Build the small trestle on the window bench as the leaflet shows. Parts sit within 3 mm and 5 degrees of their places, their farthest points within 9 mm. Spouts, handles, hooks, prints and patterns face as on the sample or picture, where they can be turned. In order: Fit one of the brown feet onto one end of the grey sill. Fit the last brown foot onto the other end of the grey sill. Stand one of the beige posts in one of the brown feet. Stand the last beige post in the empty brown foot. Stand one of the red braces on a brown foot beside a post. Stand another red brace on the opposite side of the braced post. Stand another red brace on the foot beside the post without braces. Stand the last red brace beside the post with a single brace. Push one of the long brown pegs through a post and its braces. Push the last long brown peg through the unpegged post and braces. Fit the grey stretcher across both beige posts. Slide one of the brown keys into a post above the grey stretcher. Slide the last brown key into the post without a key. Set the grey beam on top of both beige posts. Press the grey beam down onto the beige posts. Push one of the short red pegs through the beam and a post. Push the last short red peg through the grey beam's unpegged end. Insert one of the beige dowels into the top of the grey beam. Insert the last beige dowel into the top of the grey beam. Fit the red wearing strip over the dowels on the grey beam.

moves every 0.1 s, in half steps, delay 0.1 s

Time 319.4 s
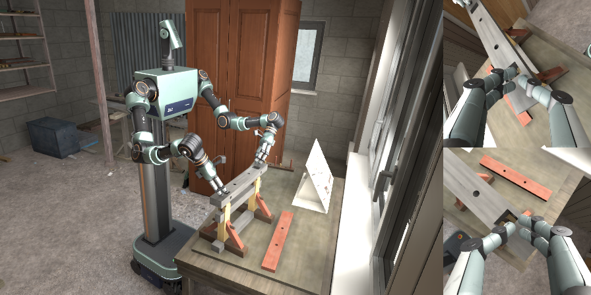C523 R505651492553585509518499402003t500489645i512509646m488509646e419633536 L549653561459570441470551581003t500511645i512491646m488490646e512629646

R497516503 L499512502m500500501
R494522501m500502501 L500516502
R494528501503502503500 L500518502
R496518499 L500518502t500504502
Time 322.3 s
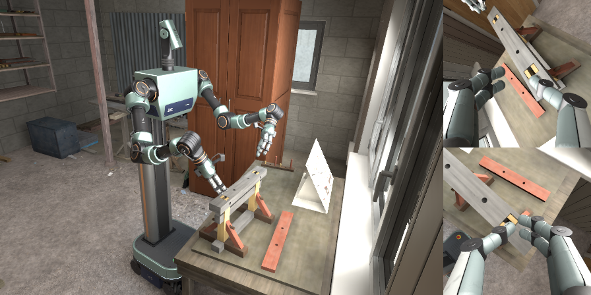C523 R504649492553584508518498402004t500489645i512509646m488510647e418632535 L551641561466567434474561575035t500527645i512475647m488474647e512630646

hold
B501500499
B504501490
B511503474
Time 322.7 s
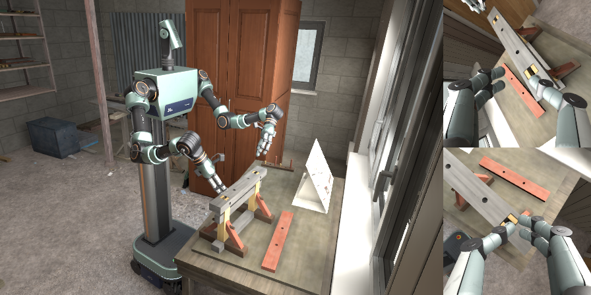C523 R504649491553584508518498402004t500489645i512509646m488510647e418632535 L551640560466567434475561575035t500527645i512475647m488474647e512630646

B519505457
B523506449
B521505453
B515504465
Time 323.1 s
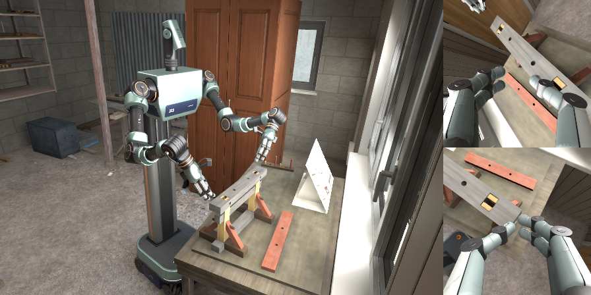C523 R489650477554584500503498400004t500489645i512509646m488510647e410632533 L546641539457567440485561578035t500527645i512475647m488474647e519630629

B506502484
hold
hold
hold
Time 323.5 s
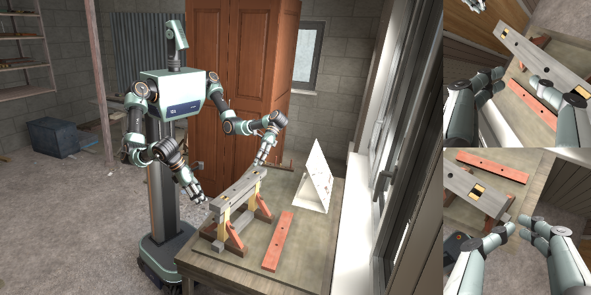C523 R485649475554584499501498400004t500489645i512509646m488510647e408633533 L543640535456567441488561578035t500527645i512475647m488474647e520630626

hold
hold
hold
hold
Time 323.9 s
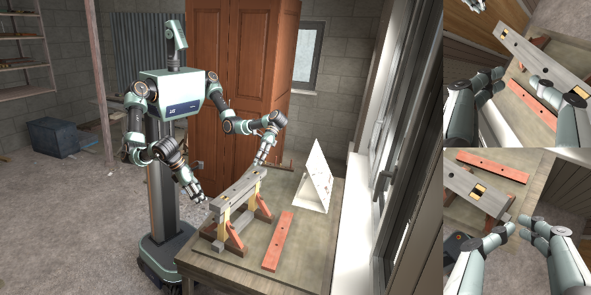C523 R486650475554584499501498400004t500489645i512509646m488510647e408632533 L544641535455567441488561578035t500527645i512475647m488474647e520630626

hold
hold
L513506510504496494500
L530518515507494486500
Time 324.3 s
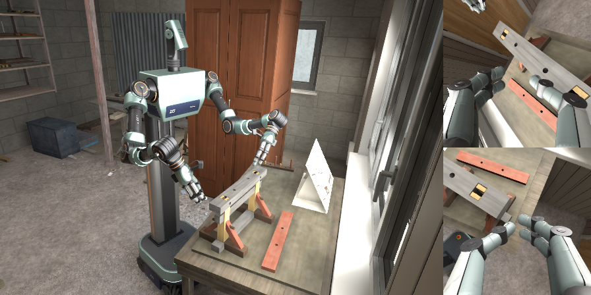C523 R485649475554584499501498400004t500489645i512509646m488510647e408633533 L544641536457568441488560579035t500527645i512475647m488474647e520630626

L549530527513490479500
L560538537517488473500
L563540545520488470500
L563538549521490469500
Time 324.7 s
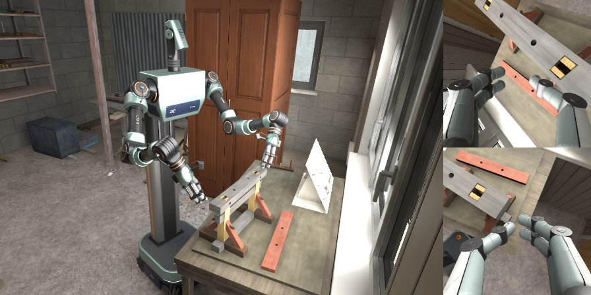C523 R485649475554584499501498400004t500489645i512509646m488510647e408632533 L557649543476581447492553585035t500527645i512475647m488474647e521632628

L562538554521492469500
L562540558521494469500
L560538563524494470500
L557536567526496469500
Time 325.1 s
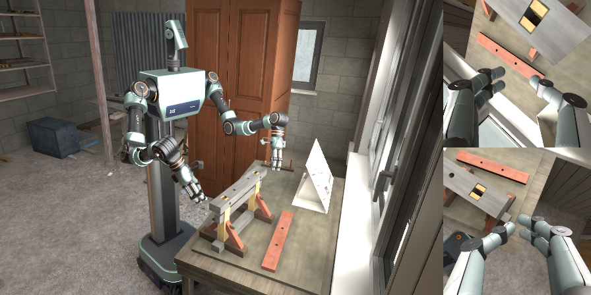C523 R485649475554584499501498400004t500489645i512509646m488510647e408633533 L571658555498592461498539592035t500527645i512475647m488474647e521634632

L554532570526498469500
L553530573527498471500
L553528577527500471500
L550524576528502473500
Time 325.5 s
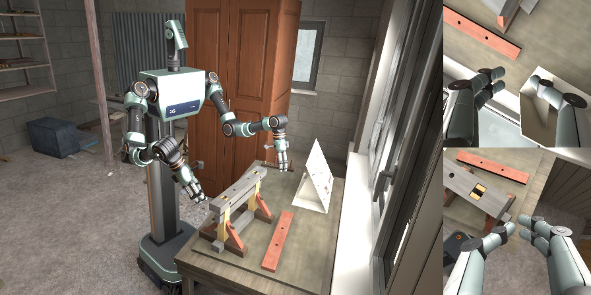C523 R485649475554584499501498400004t500489645i512509646m488510647e408632533 L583665571519596480504520598035t500527645i512475647m488474647e520638636

L547522578528502475500
L545518579528504475500
L540516578530506474500
L538512577531506476500
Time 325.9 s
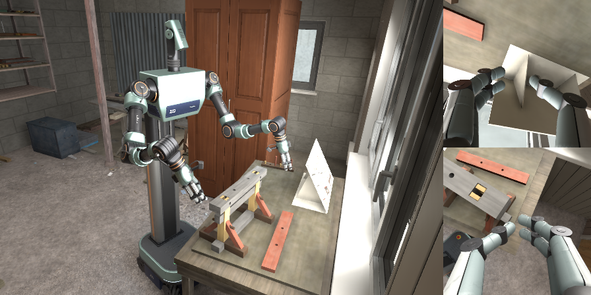C523 R485649475554584499501498400004t500489645i512509646m488510647e408632533 L594670588536593499508498600035t500527645i512475647m488474647e519642641

L538510577531506476500
L535508576532506478500
L532504573531508480500
L530502574533508479500
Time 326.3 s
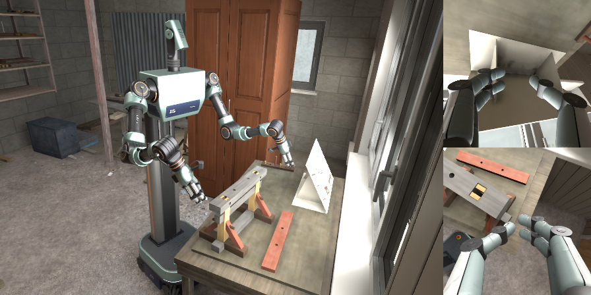C523 R485649475554584499501498400004t500489645i512509646m488510647e408632533 L602672604552584518511473596035t500527645i512475647m488474647e517646648

L526500571533508481500
L524496570533510481500
L522494567531510482500
L519494564532510484500
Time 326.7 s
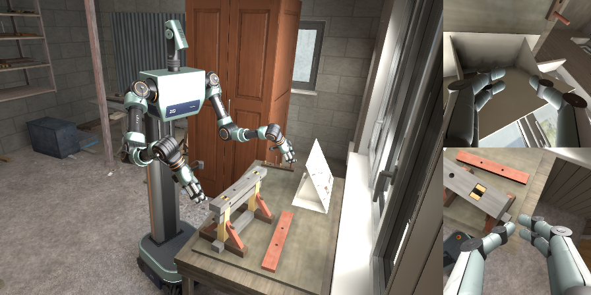C523 R485649475554584499501498400004t500489645i512509646m488510647e408632533 L608671620564570533512449585035t500527645i512475647m488474647e515650655

L518492562535512485500
L517490560535512485500
L516488558535512485500
L512486554534510488500
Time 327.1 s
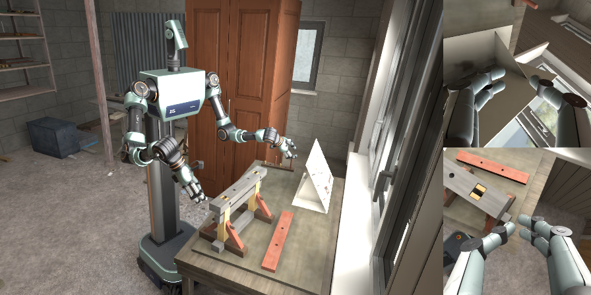C523 R485649475554584499501498400004t500489645i512509646m488510647e408632533 L612669632574552542513428568035t500527645i512475647m488474647e512653662

L510486553535510489500
L508488549536512489500
L506486545535512489500
L505484541535512489500
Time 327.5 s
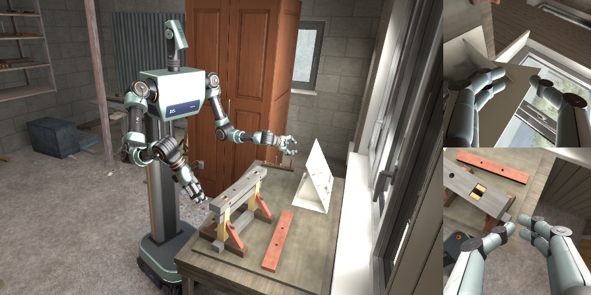C523 R485649475554584499501498400004t500489645i512509646m488510647e408632533 L614665643581534547511411545035t500527645i512475647m488474647e510656670

L504486540535512491500
L503488538535512491500
L502488534535512491500
L498488531534512494500
